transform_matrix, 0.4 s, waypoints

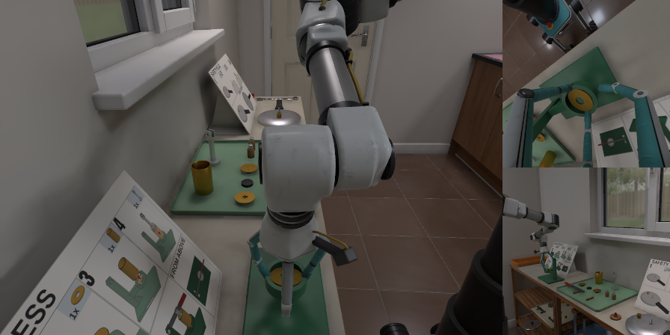R 490 85 80, -2 -24 -97, 92 38 -11, 60, tips 0 -37 199, 30 17 199, -30 22 200. Base. Camera 535 448 525, 2 -87 -50, -100 0 -4
matrix: -0.392 0.920 -0.018 0.490 0.896 0.377 -0.236 0.085 -0.210 -0.109 -0.972 0.080; gripper: 0.060; thumb: 0.000 -0.037 0.199; index: 0.030 0.017 0.199; middle: -0.030 0.022 0.200
base: 0.000 0.000 0.000

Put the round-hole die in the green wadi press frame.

matrix: -0.391 0.920 -0.019 0.491 0.896 0.376 -0.235 0.086 -0.209 -0.109 -0.972 0.079; gripper: 0.062; thumb: 0.000 -0.038 0.199; index: 0.031 0.018 0.199; middle: -0.031 0.022 0.200
